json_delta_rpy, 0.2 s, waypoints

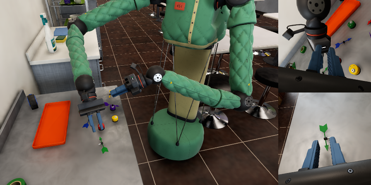R 869 -91 60, 42 64 -64, 83 -55 0, 22. L 730 -102 155, 66 -67 -34, -54 -11 -84, 14. Camera 1257 353 639, -70 -43 -57, -52 85 0

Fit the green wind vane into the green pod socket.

{"right": {"position": {"x": -0.7, "y": 0.2, "z": 0.5}}, "left": {"position": {"x": 15.1, "y": 7.8, "z": 22.0}, "rotation": {"roll": 5.5, "pitch": -13.2, "yaw": -3.0}}}
